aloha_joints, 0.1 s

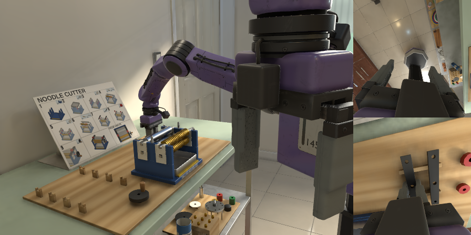R joints 124 45 -66 70 63 -69 -18, 224 -768 31, 0 0 -100, -85 -52 0, 21. L joints 151 33 51 97 -8 -107 80, 461 158 318, 0 0 -100, 0 -100 0, 94. Torso joints 744. Base. Camera 673 349 456, -44 -86 -26, -89 46 -4
[2.631, 0.567, 0.889, 1.686, -0.147, -1.868, 1.389, 1.00, 2.169, 0.783, -1.148, 1.214, 1.094, -1.206, -0.308, 0.22, 0.744, 0.000, 0.000, 0.000]

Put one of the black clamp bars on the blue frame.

[2.631, 0.569, 0.888, 1.687, -0.146, -1.870, 1.389, 1.00, 2.198, 0.746, -1.190, 1.240, 1.112, -1.238, -0.304, 0.00, 0.744, 0.000, 0.000, 0.000]
